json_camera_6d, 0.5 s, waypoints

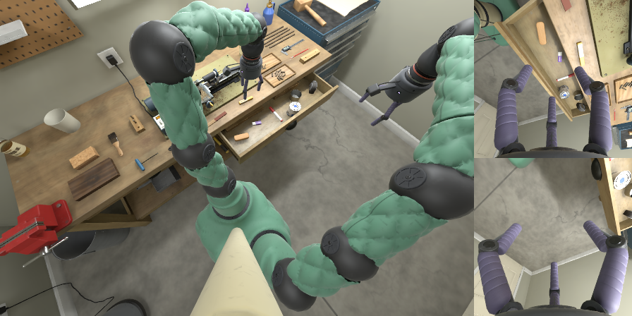R 487 -164 563, 0 36 93, -61 -74 29, 102. L 52 -303 705, 1 35 94, -61 -74 28, 76. Camera 904, 0 -36 -93
{"right": {"position": [0.487, -0.164, 0.563], "rotation": [-0.793, 0.568, -0.220, -0.609, -0.739, 0.288], "gripper": 0.102}, "left": {"position": [0.052, -0.303, 0.705], "rotation": [-0.793, 0.572, -0.209, -0.609, -0.740, 0.285], "gripper": 0.076}}

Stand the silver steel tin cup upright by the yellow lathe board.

{"right": {"position": [0.487, -0.165, 0.563], "rotation": [-0.793, 0.568, -0.219, -0.609, -0.740, 0.287], "gripper": 0.102}, "left": {"position": [0.202, -0.358, 0.823], "rotation": [-0.752, 0.659, 0.002, -0.639, -0.730, 0.243], "gripper": 0.039}}
